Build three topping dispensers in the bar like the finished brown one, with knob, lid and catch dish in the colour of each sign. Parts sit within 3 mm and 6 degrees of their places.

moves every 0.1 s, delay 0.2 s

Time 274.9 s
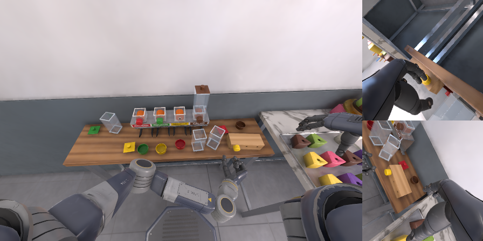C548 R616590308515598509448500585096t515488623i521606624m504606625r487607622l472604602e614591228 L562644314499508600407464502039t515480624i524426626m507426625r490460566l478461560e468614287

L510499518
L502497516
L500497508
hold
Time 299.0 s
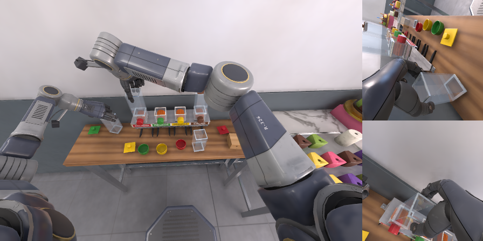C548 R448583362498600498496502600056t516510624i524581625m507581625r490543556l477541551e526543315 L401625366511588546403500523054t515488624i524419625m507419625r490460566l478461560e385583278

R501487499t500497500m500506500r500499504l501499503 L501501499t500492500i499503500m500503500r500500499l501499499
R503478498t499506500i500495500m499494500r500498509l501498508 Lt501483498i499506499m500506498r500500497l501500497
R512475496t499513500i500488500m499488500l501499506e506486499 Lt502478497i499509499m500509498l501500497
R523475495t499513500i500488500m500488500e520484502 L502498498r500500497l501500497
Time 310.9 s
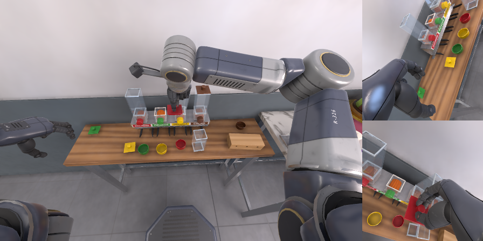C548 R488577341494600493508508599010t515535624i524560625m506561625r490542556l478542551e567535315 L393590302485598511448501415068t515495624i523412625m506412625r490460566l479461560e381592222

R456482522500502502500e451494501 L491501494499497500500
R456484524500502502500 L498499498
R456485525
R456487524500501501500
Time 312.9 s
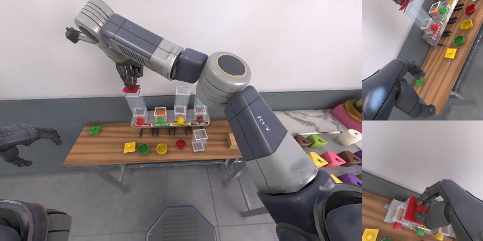C548 R448570362490599490514511598010t515535624i524560625m506561625r490542556l478542551e520536311 L388590299485599508453500412068t515495624i523412625m506412625r490460566l479461560e383592219

hold
R502498497500499500500t502516494i498492497m500492496
R502498496500498501500t502513496i499494498m500493497
R502501497500498501500
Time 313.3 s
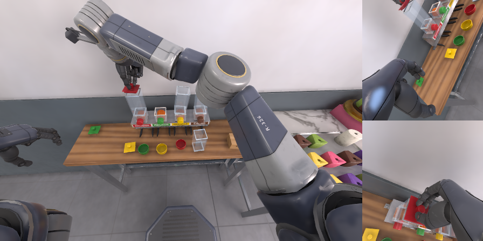C548 R448570362491599490513511598010t515534624i524559625m506561625r490543556l478542551e521536311 L388590299485599508453500412068t515495624i523412625m506412625r490460566l479461560e383592219

R503504500
R504505503
R506505504
R505504502501500498500
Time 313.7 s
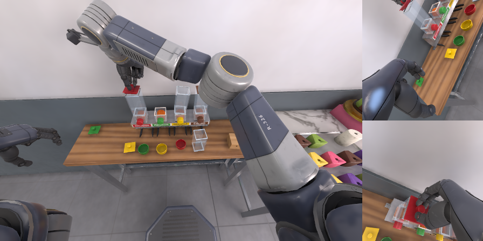C548 R449571362490599490511512599011t515534624i524560625m506561625r490543556l478542551e522537312 L388590299485599508453500412068t515495624i523412625m506412625r490460566l479461560e383592219

R502503499504500496500
R497503495507500494500
R495503492508500493500
R497502493
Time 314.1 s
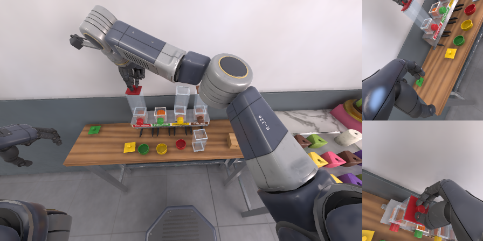C548 R449573362496600495512506599011t515534624i524560625m506561625r490543556l478542551e521537312 L388590299485599508453500412068t515495624i523412625m506412625r490460566l479461560e383592219

R500500497502500499500
hold
R502499499500500500500
Rt501510497i499495498m500495498
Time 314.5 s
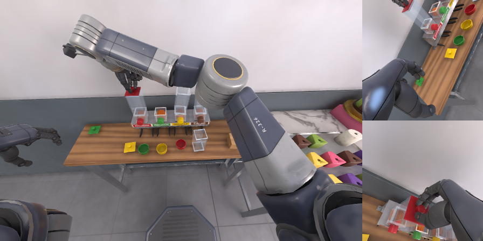C548 R448574361500600500512500599011t515534624i524560625m506561625r490543556l478542551e520537311 L388590299485599508453500412068t515495624i523412625m506412625r490460566l479461560e383592219

R501500498t500503499i500498499m500498499
R501501499t500499500i500501500m500501500
Rt500498500i500502500m500502500
Rt500497500i500503500m500503500 L502500500500499500500t500495500i501505500m500504500
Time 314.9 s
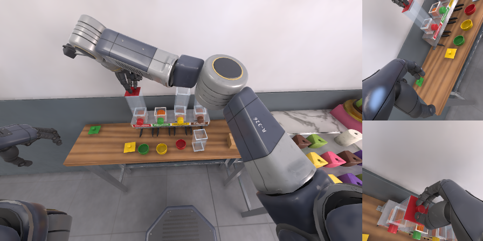C548 R448574361500600499512501599013t515533624i525560625m507562625r490543556l478542551e520538311 L388590299485599508453500412068t515495624i523412625m506412625r490460566l479461560e383592219

Rt500496500i500504500m500504500 L507506505500498500500t500488500i501513500m500512500
R501498498t500494500i500505500m500505500r500498504l500498504 L514513510500496499500t500488500i500513500m500512500e505515513
R501489499i499504500m500503500l500499503 L521521517500493498500t500489500i500512500m500512500e509524520
R502480499500499500500i499504500m500502500r500498507l501498506 L527527523499491497500t500490500i500505500m500505500e510524520
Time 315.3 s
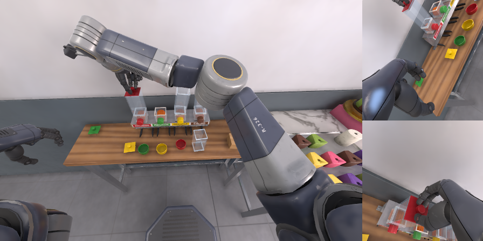C548 R448574361500600499512501599022t515528625i524565625m507566625r490542557l478541552e520538311 L391593302486599507456500410047t515485624i524423625m506422625r490460566l479461560e384596221

R505479497500494500500t500490500i500511501m500510501r500500504l501499504 L530530526499490497500t500498500i500505500m500505500
R510483495500489500500t500482500i500518500m500518500r500500502l500500503 L531530527500489497500t500497500m500504500
R520493493500485500500t500481500i500518500m500519500r500500502l500500502 L532530527500489497500i500501500m500502500
R528503490500482500500r500499503 L532530527500489497500t501491498i499503499m500504498r500500499l500499499
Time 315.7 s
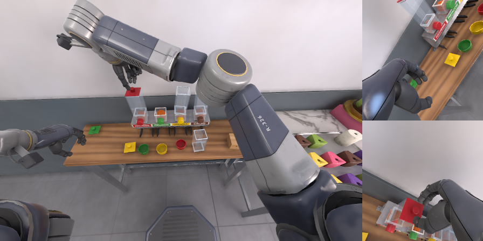C548 R450567361500600499503501600044t515517625i524577626m507577626r490541563l478539557e523534311 L403607313490599504470501405033t515478624i524430625m506429625r490460566l479461560e389606230

R533510488500481500500i500505500r500500502 L531530527500489497500t500498500i500501500m500502500r500500501l500499500
R534513485500481501500r500500502l501500501 L530531526500489497500t501493498i500504499m500504499r500499499l500500499
R531513484500481501500 L529531525500489496500t500500501i500500501m500500501r500500501l500500501e514515519
R529512484500481500500 L529531525500490496500t500503501i500499501m500498501e514513519
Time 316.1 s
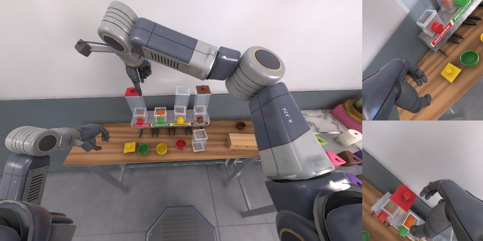C548 R462570356500600500476500597068t515505625i524588625m507589625r490541565l478539559e545537317 L417621325494600501486501401025t515473624i524433625m506433625r490460566l479461559e395614238

R528513484499481499500 L526531523500490497500
R528514484499482500500 L522529519500491498500i500499500
R529514484499482500500 L513524510500494499500
R530514484500481500500e539519493 L505518503500497499500
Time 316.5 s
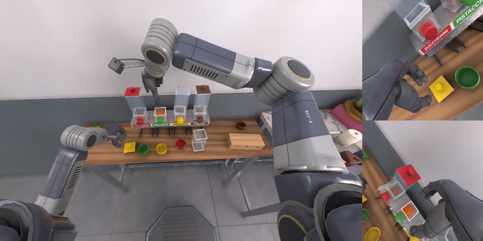C548 R474576349500600500449500586069t515505625i524588625m507589625r490540566l479539559e565544318 L428634335499600500501500400029t515475625i524432626m506431626r490460566l478461560e401619245

R530515484500481500500e539519490 L500509500
R529516484500481500500e537523488 L500503499
R529517486499481500500e532525487
R529517488499482500500e530525485
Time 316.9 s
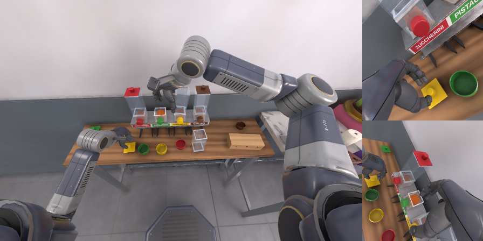C548 R487583342500600500427500568069t515505625i524588625m507589625r490540566l479539559e582553314 L429639336500600500504500400029t515475625i524431625m506431626r490460566l478461560e404622244

R528517490500482500500
R528519491500481500500
R527520493500481500500
R527521496500481500500
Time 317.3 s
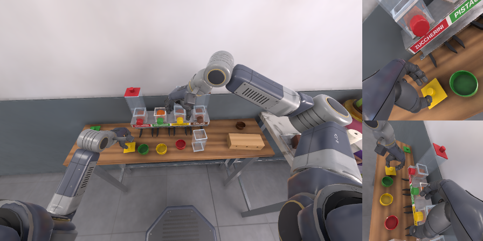C548 R499591338500600500411500545069t515505625i524588625m507589625r490540566l479539559e594565306 L429640336500600500504500400029t515475625i524431625m506431626r490460566l478461560e405622244

R527522498500481499500
R528523499500481499500
R529523498500481500500e510517485
R528522498500481500500
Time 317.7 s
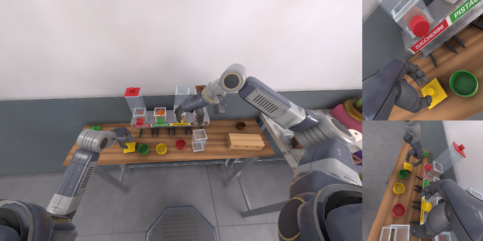C548 R511601337500600500402500518069t515505625i524588625m507589625r490540566l479539559e600576299 L429640336500600500504500400029t515475625i524431625m506431626r490460566l478461560e404622244

R522521498500482500500
R516522498500484500500
R509519499500489499500
R503515499500494499500
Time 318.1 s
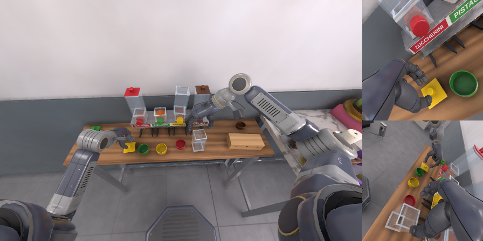C548 R521611336499600499400499491069t515505625i524588625m507589625r490540566l479539559e602582294 L429639336500600500504500400029t515475625i524431625m506431626r490460566l478461560e404622244

R500508499
hold
hold
hold
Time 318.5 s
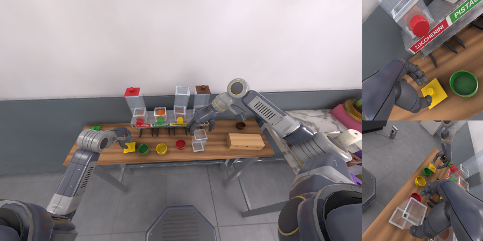C548 R522615336500600499401500486069t515505625i524588625m507589625r490540566l479539559e601584294 L429640336500600500504500400029t515475625i524431625m506431626r490460566l478461560e404622244

hold
R499499499
R498499499 L499500499
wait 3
R501507499 L500504499
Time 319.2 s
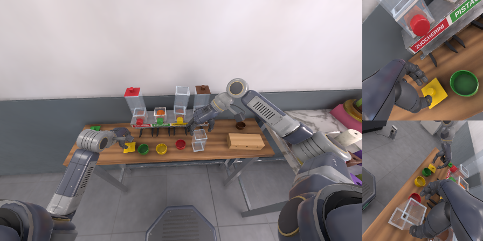C548 R521615336500600499401500486069t515505625i524588625m507589625r490540566l479539559e601584294 L429640336500600500504500400029t515475625i524431625m506431626r490460566l478461560e404622243

R501514499501500500500e501505497 L500509499
R501516500e501506496 L500511499
R501515499e499507497 L500511499
R500512499e499506497 L500509499
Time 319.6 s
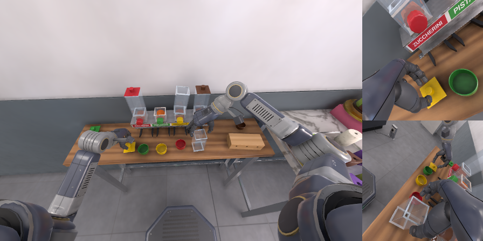C548 R521619336500600500401500486069t515505625i524588625m507589625r490540566l479539559e601586293 L429643336500600500504500400029t515475625i524431625m506431626r490460566l478461560e406623242

R500508499 L500505499
R500504499 L500502499
hold
hold
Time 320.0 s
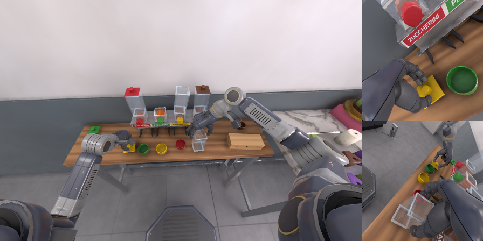C548 R521624336500600500401500486069t515505625i524588625m507589625r490540566l479539559e601588292 L429646336500600500504500400029t515475625i524431625m506431626r490460566l478461560e408623240

hold
Rt500504500i500495500m500495500
R500500499
R500501499t500504500i500495500m500495500
Rt500504500i500495500m500495500
R500501499t500504500i500495500m500495500
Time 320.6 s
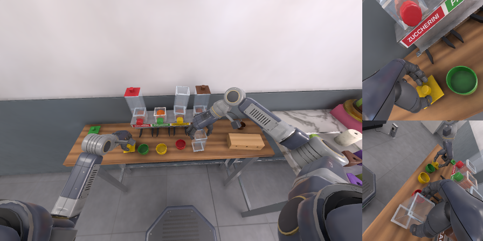C548 R521624336500600500401500486060t515508625i524584625m507584625r490540566l479539559e601588292 L429646336500600500504500400029t515475625i524431625m506431626r490460566l478461560e408623240

Rt500504500i500495500m500495500
R501501499t500504500i500499500m500495500
R501501499i500498500m500499500
Rt501511499i499495499m500496499r500500498l500500498
R500498499t501519498i499491499m499492498r500500497
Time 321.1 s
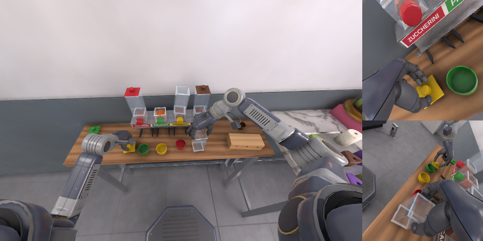C548 R522624336500600500401500486053t515511625i524580625m507579626r490540566l479539559e601588291 L429646336500600500504500400029t515475625i524431625m506431626r490460566l478461560e408623241

R500491499500502500500t501520497i499490499m499490498l501500497
R498482499500506501500t501521497i499488499m500489498r500500497
R491476498500511501500r500500497l501500498
R484473498500516502500l500500498e502490504
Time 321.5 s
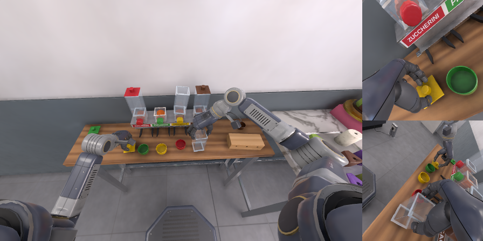C548 R521622336500600500401500489051t515513624i524579625m506579625r490540563l479539557e601587291 L429646336500600500504500400029t515475625i524431625m506431626r490460566l478461560e407623240

R478474498500519502500r500500497l500500498e500487507
R476475498500519502500e498487509
R475475497500519502500r499500497l500501498e495486512 L500500499
R476475497500520502500e494484513
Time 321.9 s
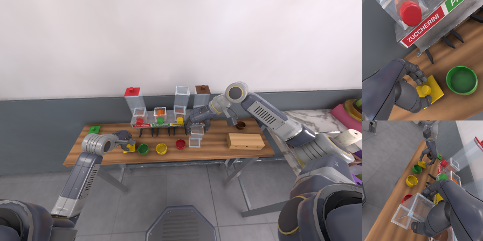C548 R514611336498600500401498513050t515513625i524578626m507579625r491540560l479539554e602582294 L429646336500600500504500400029t515475625i524431625m506431626r490460566l478461560e407623241

R477475498500520502500e491482515
R477475499500519502500r500501499l500501499e490481516
R477476500500519502500e486478518
R476476501499520502500e481476520
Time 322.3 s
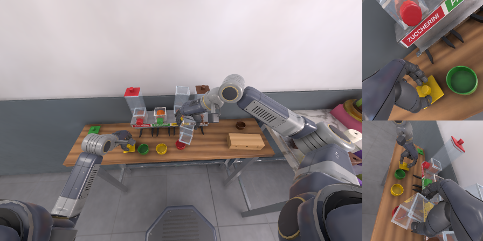C548 R503600336495600501409495541050t515513625i524578626m507579625r490540558l479540552e598574301 L429646336500600500504500400029t515475625i524431625m506431626r490460566l478461560e408623240

R477475504499520502500r500501499l500501499e478476520
R478474507500520502500e475475519
R479474511500519502500e476474517
R481474513500519502500r500501499
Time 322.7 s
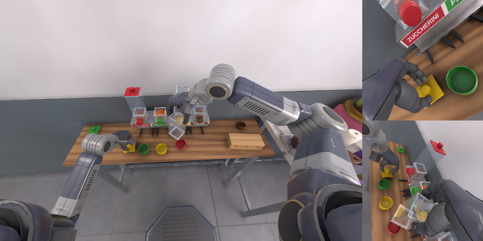C548 R493590338493600502425493566050t515513625i524578626m507579625r490541557l478542551e589563309 L429646336500600500504500400029t515475625i524431625m506431626r490460566l478461560e408623240

R483477515500520502500
R484480517500520502500
R485483520500519502500
R485485522501519502500
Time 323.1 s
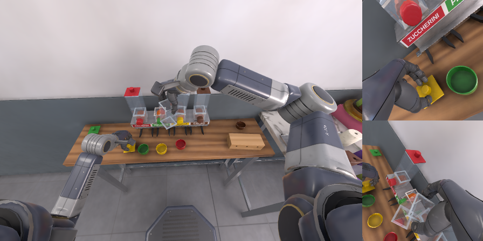C548 R485579344491600504448492585050t515513625i524578626m507579625r490542556l478542551e577553315 L429646336500600500504500400029t515475625i524431625m506431626r490460566l478461560e408623240

R486488523501519502500e471484506
R486491524500519502500e469487505
R488497521500518502500e472493504
R491504516501516502500e476498503
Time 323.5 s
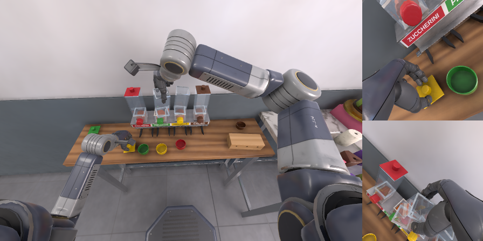C548 R478574355490599507475491596050t515513625i524578626m507579625r490542556l478542551e564547318 L429646336500600500504500400029t515475625i524431625m506431626r490460566l478461560e408624240

R496510509501511501500e486502502
R500513502500506501500e495503501
R502508499500503500500e498504501
R502502498e499501500
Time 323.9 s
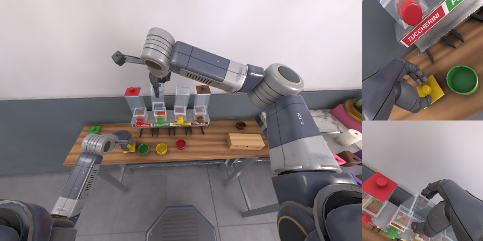C548 R475577361490599509495490599050t515513625i524578626m507579625r490542556l478542551e558546319 L429646336500600500504500400029t515475625i524431625m506431626r490460566l478461560e408624240

hold
hold
hold
hold
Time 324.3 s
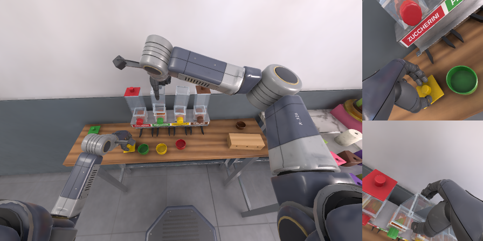C548 R475578361490599509497490599050t515513625i524578626m507579625r490542556l478542551e557546319 L429645336500600500504500400029t515475625i524431625m506431626r490460566l478461560e408623240

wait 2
R502499498
hold
R501499499
Rt503521496m499489497
R501500499500500501500
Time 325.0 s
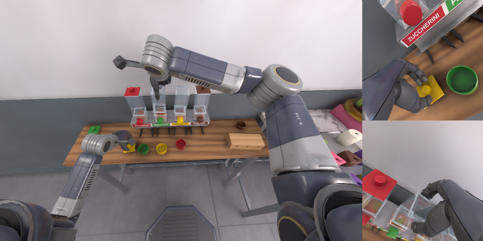C548 R475578361490599509497490599050t515513625i524578626m507579625r490542556l478542551e558546319 L429646336500600500504500400029t515475625i524431625m506431626r490460566l478461560e408623240

R501503498
R503504497500501501500
R507505495
R506504495499500500500t500521497m500490498
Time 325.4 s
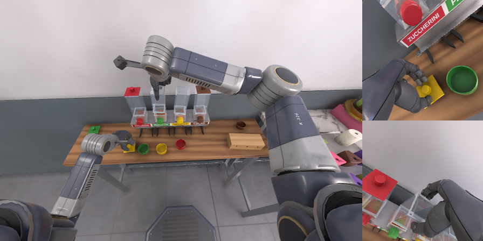C548 R475579361489599509497490600050t516513624i523578626m506578625r490542556l478542551e558547319 L429646336500600500504500400029t515475625i524431625m506431626r490460566l478461560e408623240

R502502498498500498500
R498501501497500496500
R494501504496500495500
R493502506495500495500
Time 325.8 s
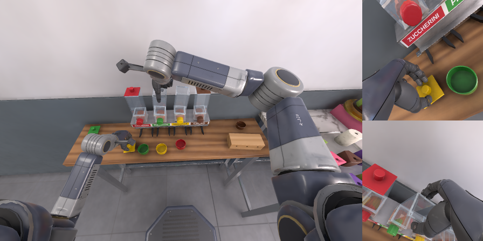C548 R476581360491599507498492600050t515513624i523578626m506579625r490542556l478542551e557548319 L429645336500600500504500400029t515475625i524431625m506431626r490460566l478461560e407623240

R493502506495500495500
R495501504496500496500
hold
R500499499
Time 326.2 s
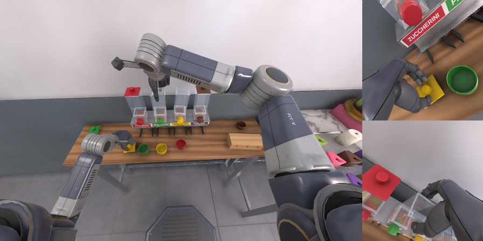C548 R473582363498600500497500600050t515513624i523578626m506578625r490542556l478542551e550547320 L429646336500600500504500400029t515475625i524431625m506431626r490460566l478461560e408623240

hold
hold
R501500499t500511499i500494499m500495499 Lt500494500i500505500m500506500
Rt500501500i500500501m500499500 L501500499
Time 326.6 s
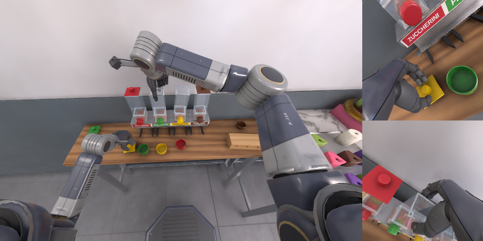C548 R473582363499600499497501600050t515513624i523578626m506578625r490542556l478542551e549547320 L429646336500600500504500400029t515475625i524431625m506431626r490460566l478461560e408623240

R502501499t500499500i500502500m500502500 L501501499t500494500i500506500m500506500
Rt500498500i500503500m500503500 Lt500495500i500506500m500506500
Rt500497500i500504500m500504500 L501501499t500495500i500506500m500506500
R501498499t500493500i500508500m500507500r500499502l500499501 Lt500497500i500504500m500506500
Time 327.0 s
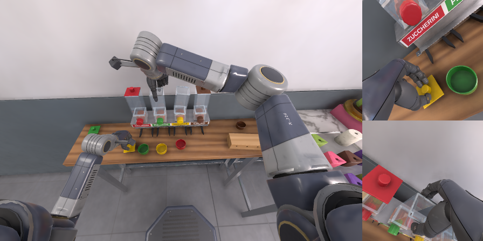C548 R473582363499600499497501600054t515511624i524580626m506580625r490542556l478542551e550547320 L429646336500600500504500400017t515469625i524437626m506437626r490460566l478461560e408624240

R501488499t500495500i500506500r500497503l501498505 L500501499t500495499i500503499m500502499
R502478498t500498500r500498506l500499503 Lt501487496i499506498m500505497r500499498l501500498
R510474495l501498504e506487498 Lt502480492i498509496m500508495r500500497
R521476493r500500503l501498503e519487497 L501498499t502479492i498510496m500509495r500500497l501500497
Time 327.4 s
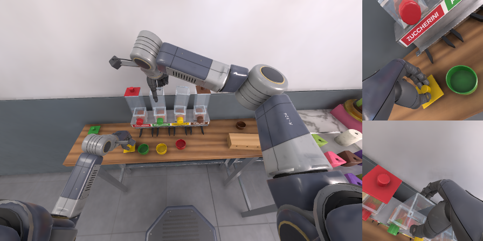C548 R473579363499600499497501600067t515505624i524587626m506587625r490540558l478540554e549545319 L429646336500600500504500400013t515468625i524440626m506441626r490460566l478461560e408624240

R536481489r500500502e534491496 L502488498t502479492i498511496m500510495r500500497
R547488485r500500502l500500502e543498495 L505476497500501500500m499510496r500500497l500500498
R551493482r500500502e548502492 L514465494r500500497l500500498
R551497481r500500502l500500501e548504489 L522457491499501499500r500500497l500500498
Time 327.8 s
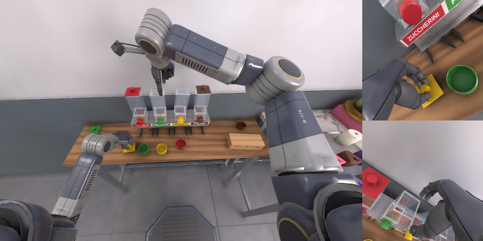C548 R484570359499600500497500600067t515506624i524588626m506587625r490540563l479538557e563541317 L429643335500600500504500400010t516466624i524440625m507441625r490460562l479461557e406623242

R551500480r500500502l500500502e547507486 L528455491498502499500
R550501479e548508482 L531455493499502499500r500499497l500499498
R550501480e546510479 L533456497499502498500
R551502482e545511475 L533457500
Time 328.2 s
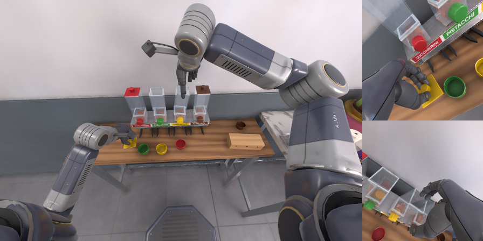C548 R506569351499600500497500600067t515506624i524588626m506587625r490540566l479539559e584543311 L439625332501600498501498400010t516466624i524440625m505442625r490460559l479460554e400616257

R552505485 L534457502499502499500r499499499l500499498e497465559
R552508487 L535458504498502498500e496454558
R551511490 L536459505498502498500e496443554
R549515492 L536459506i497512496r500499499e499436548
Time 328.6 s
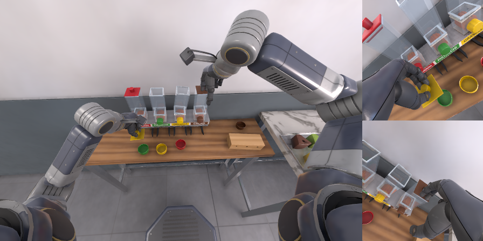C548 R528571344499600500497500600067t515506624i524588626m506587625r490540566l478539560e603550298 L453606333504600497499497400010t516466624i524440625m505442625r490459557l478459552e398601282

R549517492 L535459507499502499500e505434541
R549518493 L534459508499502498500e509434532
R549518493 L534460511499502498500e512433524
R549518492 L534462515499502498500
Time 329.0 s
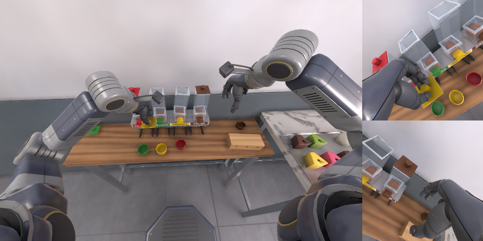C548 R550578340499600499497501600067t515506624i524588626m506587625r490540566l478539560e616562280 L469589336505600494496495400010t516466624i524440626m505442625r490458556l478459551e399572300

R548519493 L533464521e525454517
R547519493 L532468527499502498500e529463515
R545518493 L529473534499502498500e531477514
R540515493 L526480539500502498500e532487513
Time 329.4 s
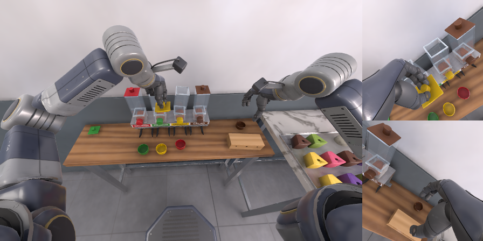C548 R571586337499600499497501600067t515506624i524588626m506587625r490540566l478539560e621574260 L484572344507600493494493400010t516466624i524440626m505442625r490458556l478459551e410551309

R530510494 L520490539500501498500e527494510
R520505495 L514500533500501499500e523499508
R509502497 L506509520500501499500e510506504
L501514508e502509502
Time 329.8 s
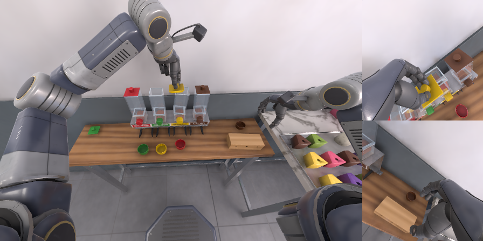C548 R587592335499600499497501600067t515506624i524588626m506587625r490540566l478539560e621581249 L496566360509599490491491401010t516466624i524440626m505442625r490458556l478459551e423547313

R499499499 L498510501
L498504499
L498500499501500500500t501480493r500499499
hold
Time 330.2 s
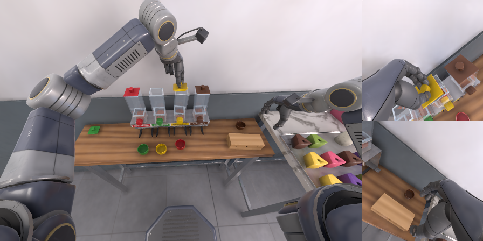C548 R589593334499600499497501600067t515506624i524588626m506587625r490540566l478539560e621581248 L497570363510599490490491401010t516466624i524440626m505442625r490458556l478459551e423549313

R499499499
hold
R498498499
R497498499 L498499498
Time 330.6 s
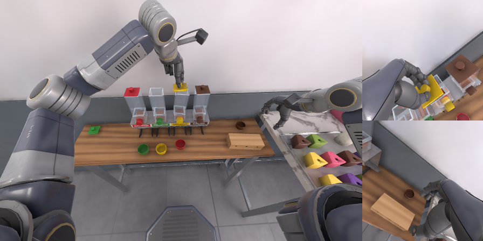C548 R589593334499600499497501600067t515506624i524588626m506587625r490540566l478539560e621581248 L497570364510599490490491401010t515466624i524440626m505442625r490457556l478459551e423549314

R497499499
L498500499
hold
hold
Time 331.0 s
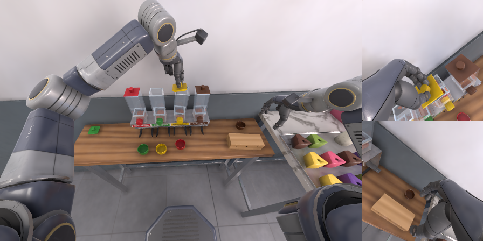C548 R588593335499600499497501600067t515506624i524588626m506587625r490540566l478539560e621581249 L497570364510599490490491401010t515466624i524440626m505442625r490457556l478459551e423550313

L498501498501500499500
L497504499
L494506501501500499500
L492507504
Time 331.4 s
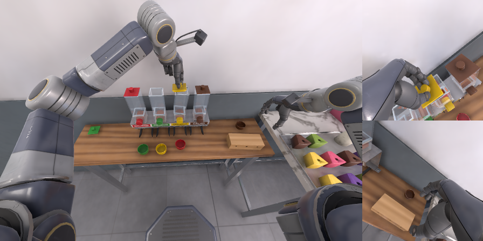C548 R588593335499600499497501600067t515506624i524588626m506587625r490540566l478539560e621581249 L496571364511599492490493401010t515467624i524441626m505442625r490457556l478459551e422550313

L495508503501500502500m501507497
L498509500502500504500
L503511496505500506500
L505512494506500507500m500506499
